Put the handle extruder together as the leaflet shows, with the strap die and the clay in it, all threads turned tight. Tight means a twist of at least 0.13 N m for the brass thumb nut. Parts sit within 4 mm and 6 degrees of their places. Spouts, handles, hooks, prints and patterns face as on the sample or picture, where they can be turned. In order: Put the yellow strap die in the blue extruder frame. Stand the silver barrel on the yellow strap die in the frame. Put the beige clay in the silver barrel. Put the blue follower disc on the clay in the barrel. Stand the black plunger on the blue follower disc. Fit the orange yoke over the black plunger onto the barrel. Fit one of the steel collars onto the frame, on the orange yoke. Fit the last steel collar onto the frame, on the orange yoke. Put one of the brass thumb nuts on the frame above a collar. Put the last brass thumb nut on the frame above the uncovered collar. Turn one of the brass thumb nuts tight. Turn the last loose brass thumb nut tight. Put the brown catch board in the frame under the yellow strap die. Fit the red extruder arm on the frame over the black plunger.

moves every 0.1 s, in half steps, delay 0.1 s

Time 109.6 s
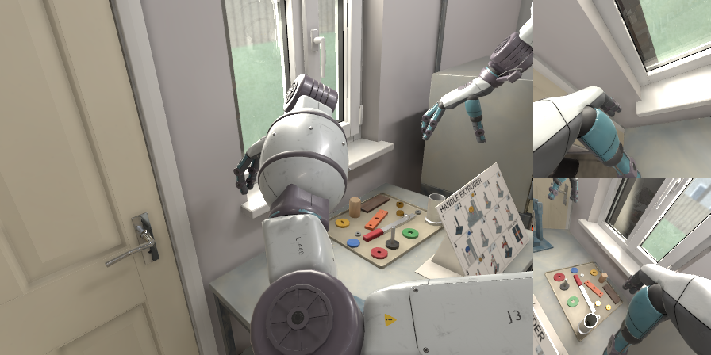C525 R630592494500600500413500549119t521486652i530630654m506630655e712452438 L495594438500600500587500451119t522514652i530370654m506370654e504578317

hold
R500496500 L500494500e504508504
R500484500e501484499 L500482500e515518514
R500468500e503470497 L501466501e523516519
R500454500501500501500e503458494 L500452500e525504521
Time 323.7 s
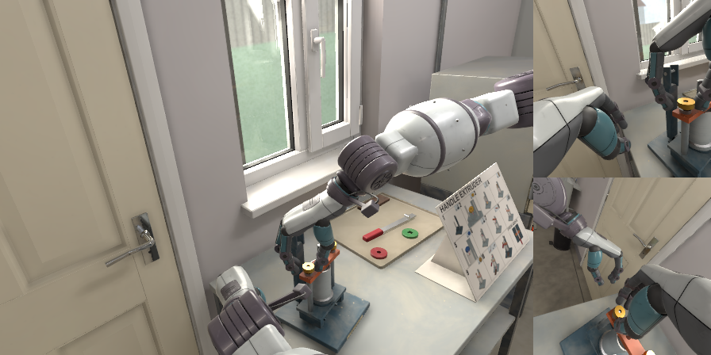C525 R509620396498600501401498517028t519532654i534580655m509580655e640554442 L480635387516588545555530422019t522462653i530422654m506422655e541595243

R483502481t504505499
R485500484
R509500483t502506499
R534502479t501505499
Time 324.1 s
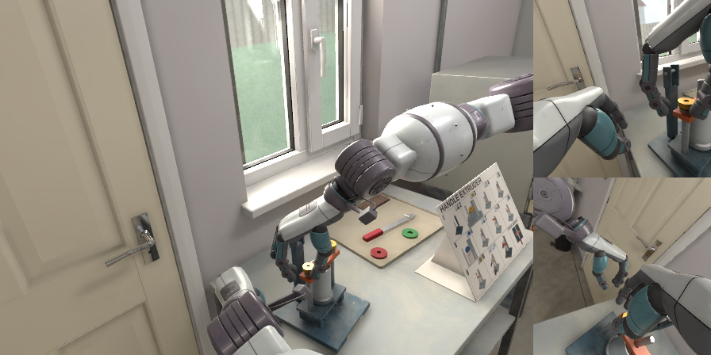C525 R507620392498600501402498517025t523535653i534580655m509581655e637556441 L480635387516588545555530422019t522462653i530422654m506422655e541595243

R532502486t499501500
Rt498498500
hold
Rm500496499
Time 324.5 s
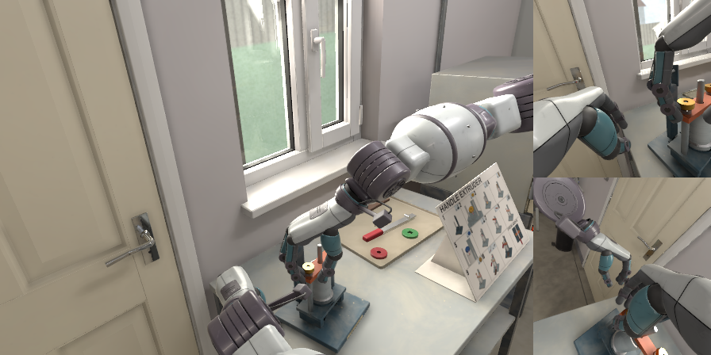C525 R511620390497600501402497517025t522537653i534580655m509584655e640556441 L480635387516588545555530422019t522462653i530422654m506422655e541595243

Rm500496499
R500500510m500496499
R497498520m499496499e502488506
R504498528m499495499
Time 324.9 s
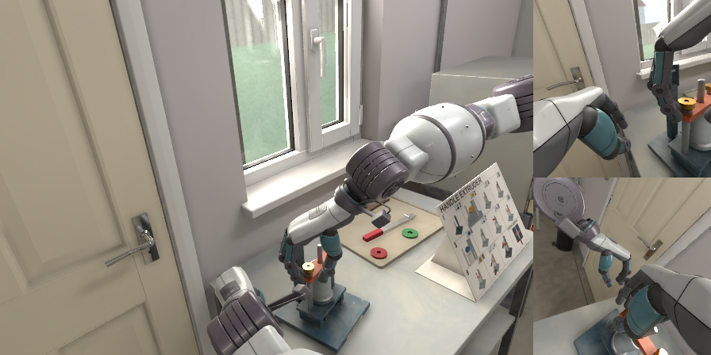C525 R511620391498600501401498517025t522536653i534580655m510583655e640555442 L480635387516588545555530422019t522462653i530422654m506422655e541595243

R511500534m499495498
R511500537m499494498
R504500535m499493497
R506500531m500497498
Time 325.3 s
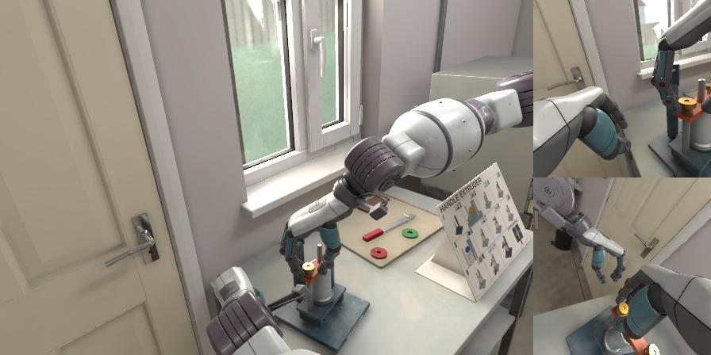C525 R512620397498600501401498517025t522536653i534584655m508578654e643553443 L480635387516588545555530422019t522462653i530422654m506422655e541595243

R507500525i499496499m501502501
R486500511i499495499
R463500498m500503502
R470500488m500502500
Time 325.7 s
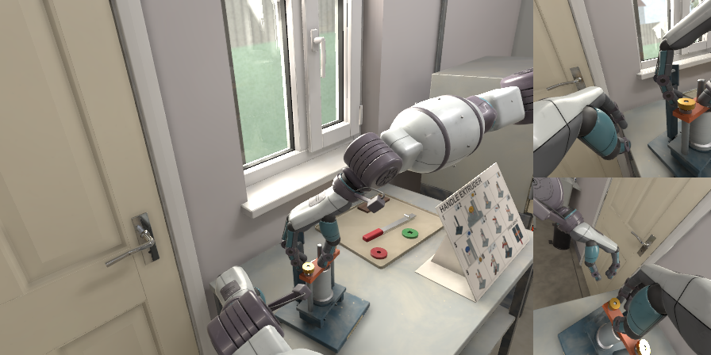C525 R510620401498600501401498517023t522536653i534580655m509579654e642553443 L480635387516588545555530422019t522462653i530422654m506422655e541595243

R495500484i500501500m500501500
R507500479t502502500
R506500475
R498502474t504503500
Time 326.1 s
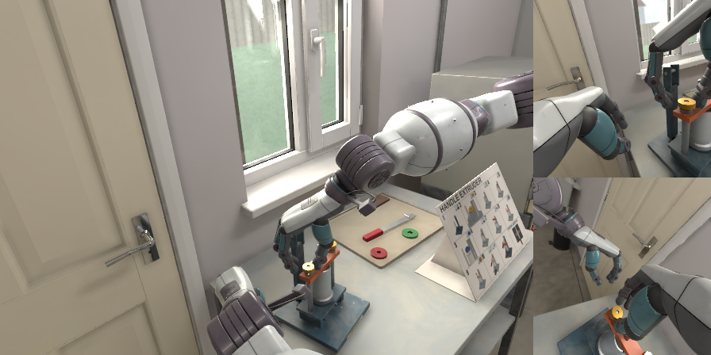C525 R509620397498600501401498517027t519533653i534580655m509580655e640555442 L480635387516588545555530422019t522462653i530422654m506422655e541595243

R490502477t504504500e484500495
R484502479t505505500
R485500484t504506500
R508502481t503507499
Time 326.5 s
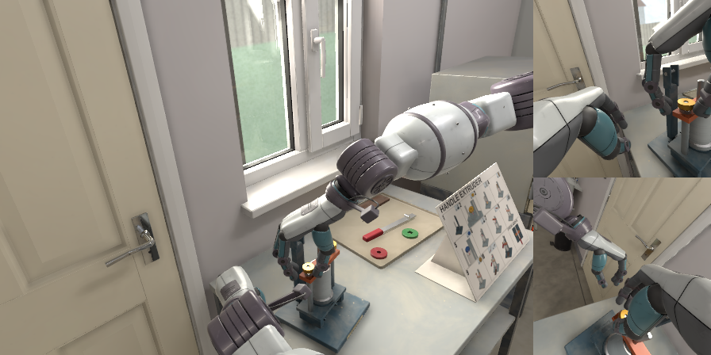C525 R507620392498600501401498517027t523533654i534580655m509580655e637555441 L480635387516588545555530422019t522462653i530422654m506422655e541595243

R533500480t501506499
R529500495t499501500
R509498515t498498500
R505500526t498497500
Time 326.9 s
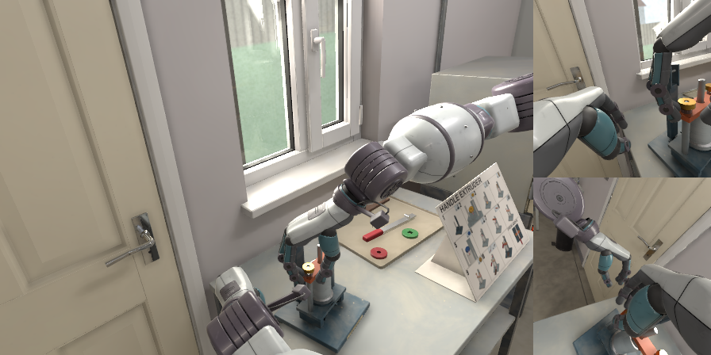C525 R511620391497600501401497517023t524538653i534580655m510583655e640555442 L480635387516588545555530422019t522462653i530422654m506422655e541595243

R510502533t498498500m499496499
R508502537m499495498
R504500538
R506500534
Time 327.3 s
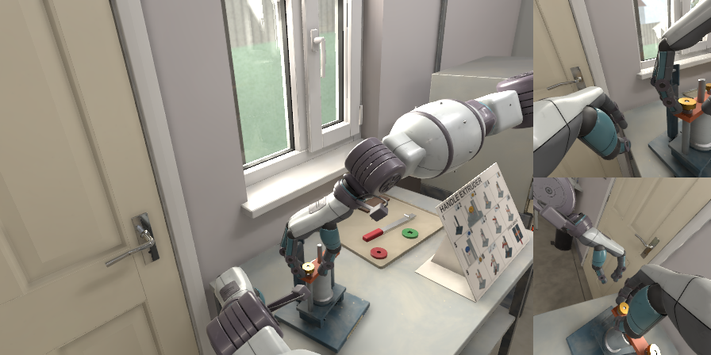C525 R512620397498600501401498517025t521536653i534583655m509579654e643554443 L480635387516588545555530422019t522462653i530422654m506422655e541595243

R506500528m500501500
R485500514i499495499
R463500498i499495499m500501501e464502493
R472500486i500498500
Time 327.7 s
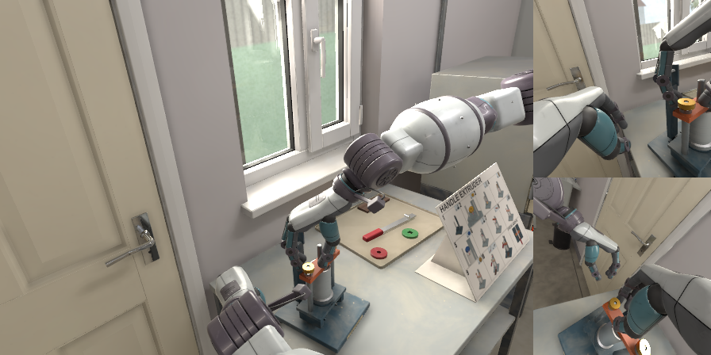C525 R509620401498600501402498517024t521535653i533580654m509580654e642553443 L480635387516588545555530422019t522462653i530422654m506422655e541595243

R495502481i500501500
R507502479
R506502475t505501500i500501500
R498502471t507500500
